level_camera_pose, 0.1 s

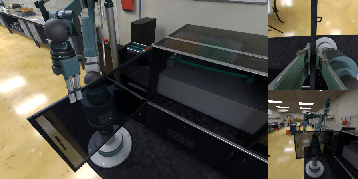R -306 444 473, -6 99 -11, -77 2 64, 12. Camera 1660, -1 65 76, 100 1 0
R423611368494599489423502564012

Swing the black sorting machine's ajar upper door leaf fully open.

R416611375491599490427500569000
